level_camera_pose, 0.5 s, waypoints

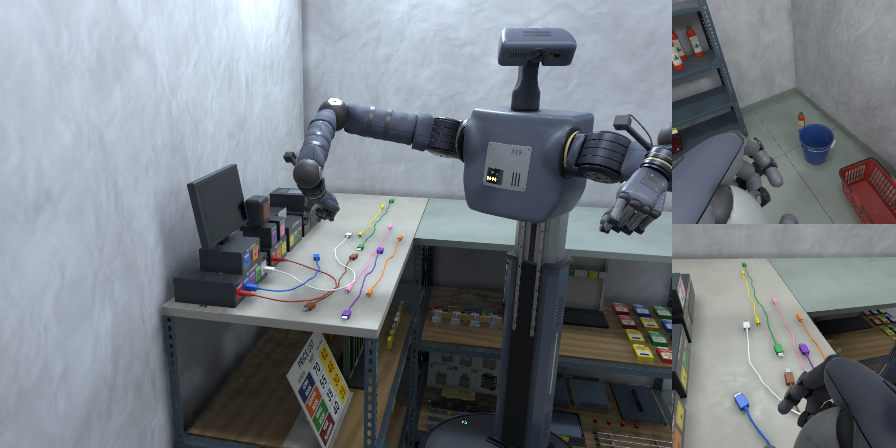R -66 467 1612, -33 87 37, 76 1 65, 18, tips 15 24 124, 16 70 125, 6 44 75, -10 40 66, -21 39 60. L 490 326 1050, -45 86 22, 43 0 90, 15, tips 17 -26 106, 17 -68 108, 7 -44 74, -10 -40 66, -21 -39 60. Base. Camera 636, 0 29 96, 100 0 0
R484617653467587537576501565018t500500500i500500500m500500500r500500500l500500500 L623581513455586522543500590015t500500500i500500500m500500500r500500500l500500500 B500500500

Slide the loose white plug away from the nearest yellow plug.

R501632697489587548598500521018l500499500 L623581512
